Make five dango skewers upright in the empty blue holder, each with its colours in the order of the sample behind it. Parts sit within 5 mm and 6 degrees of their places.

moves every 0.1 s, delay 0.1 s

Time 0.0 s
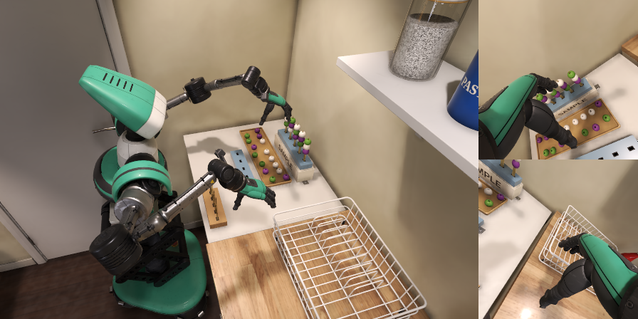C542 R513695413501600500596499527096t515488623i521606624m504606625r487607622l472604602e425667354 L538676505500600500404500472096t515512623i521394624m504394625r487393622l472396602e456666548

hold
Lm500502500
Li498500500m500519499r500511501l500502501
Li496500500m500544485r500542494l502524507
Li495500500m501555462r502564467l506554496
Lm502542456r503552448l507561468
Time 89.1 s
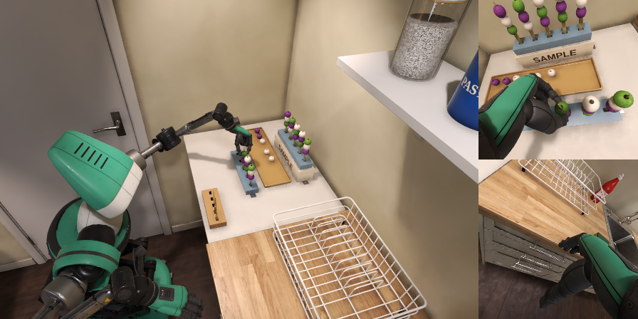C542 R458725342501600500600499509096t515488623i521606624m504606625r487607622l472604602e363705302 L507724513504592461416482449012t515472624i515434625m506456564r490458557l478459552e417725537

hold
hold
hold
L499500500t500496499i501505499
L499501500t500499500i500502500
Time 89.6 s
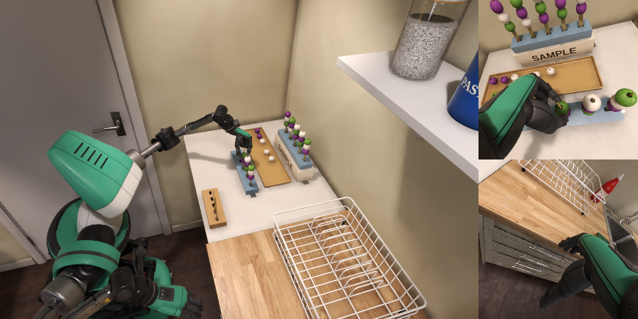C542 R458725342501600500600499509096t515488623i521606624m504606625r487607622l472604602e363705302 L507727513504592461416482449012t515472624i515434625m506456564r490458557l478459552e416725538

Lt500501500i500499500
Lt500501500i500499500
L500498500t500502500i500498500
L499497502t500502500i500498500
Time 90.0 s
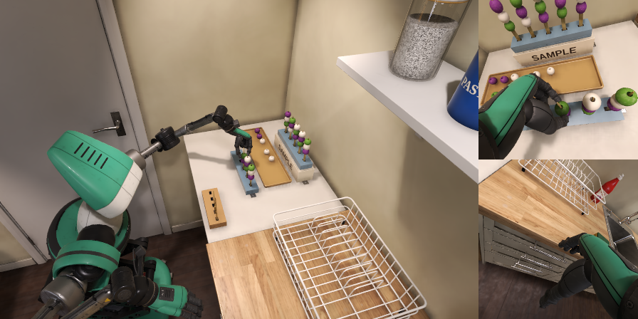C542 R458725342501600500600499509096t515488623i521606624m504606625r487607622l472604602e363705302 L507727513504592461416482449015t515474625i515432626m506456564r490458557l478459552e415726538

L496495507t500506500i500495500m500500502r500500501l500501501
L493493514t500511500i500490500m500501505r500500502l501502503
L496491520501499499500m500500506r500501506l501503503
L502491522502498497500m500500506l501501505
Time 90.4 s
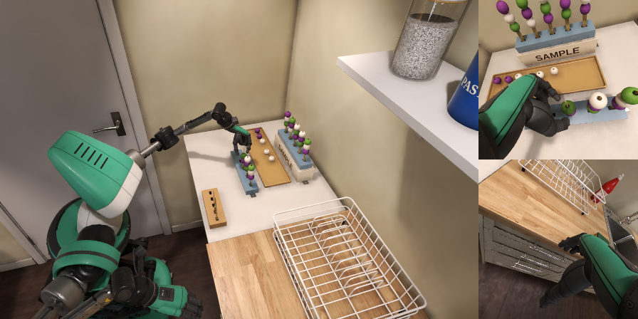C542 R458725342501600500600499509096t515488623i521606624m504606625r487607622l472604602e363705302 L505725517504592461416482449026t515481625i515425626m506456567r490458559l478460554e414725539

L515495519504497495500m500500505r500500504
L527502515505496494500r500500502
L537511513506495493500m500500502r500500502l500500502
L541519513506494492500
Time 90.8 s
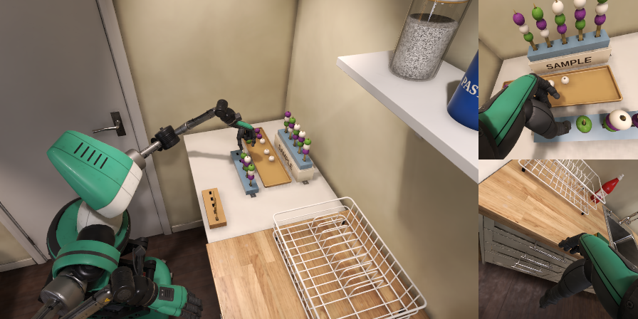C542 R458725342501600500600499509096t515488623i521606624m504606625r487607622l472604602e363705302 L513724525512593467417491445032t515485625i515421626m506456573r490459564l479461558e416724538

L541524514506494492500m500500501r500500502l500500502
L540526514506494492500r500501501
L537525512506495492500e511505490
L533522510505496493500
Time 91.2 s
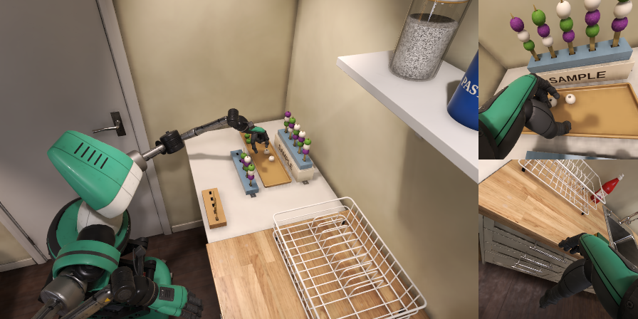C542 R458725342501600500600499509096t515488623i521606624m504606625r487607622l472604602e363705302 L530734531524594476422504438032t515486625i515421626m506456574r490460566l478461560e422727533

L524516508504496494500
L516510505503497496500
L508505503
hold
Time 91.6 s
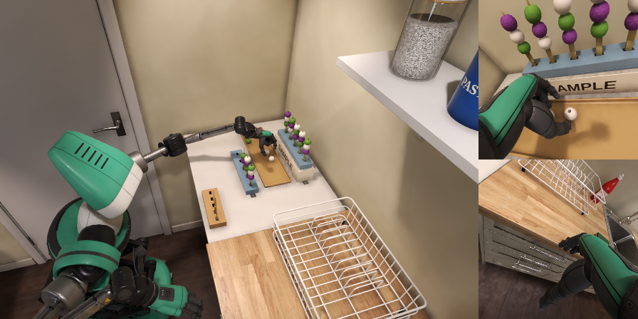C542 R458725342501600500600499509096t515488623i521606624m504606625r487607622l472604602e363705302 L539740535530594482425512435032t515486625i515421626m506456574r490460566l478461560e425728529

L500501500
hold
hold
hold
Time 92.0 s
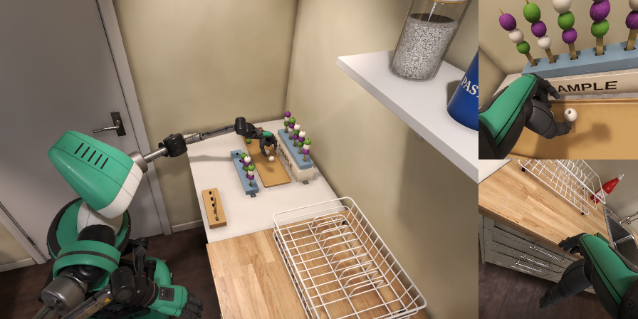C542 R458725342501600500600499509096t515488623i521606624m504606625r487607622l472604602e363705302 L540741535531594482425513435032t515486625i515421626m506456574r490460566l478461560e426728529

L501505498t500495500i500506500
L503511496
L504517495t500495500i500506500
L503518496t500495500i500507500
L502517497t500495500i500507500
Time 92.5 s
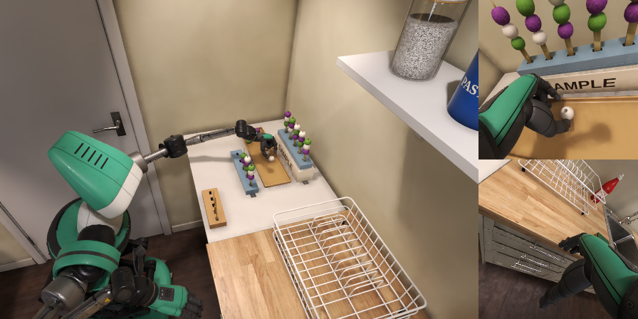C542 R458725342501600500600499509096t515488623i521606624m504606625r487607622l472604602e363705302 L541745533531594482425512435025t515481625i515427626m506456574r490460566l478461560e426730528

L500513499t500495500i500507500
L500507499t500495500i500507500
L500502500t500495500i501507500
L500500500t500498500
